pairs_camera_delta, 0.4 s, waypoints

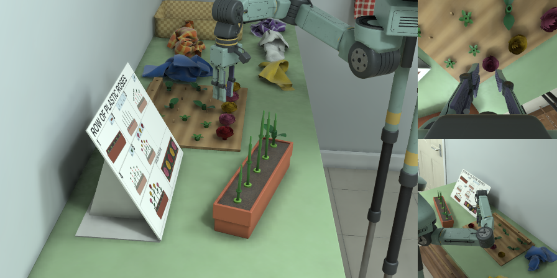R 47 -139 1822, -2 90 44, 69 -31 66, 33. Base. Camera 806, 3 -90 -44

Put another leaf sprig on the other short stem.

position x=-67 y=-22 z=+135 rotation rx=+0.5 ry=-5.7 rz=-2.5 | base forward=+0 left=+0 turn_left=+0.0
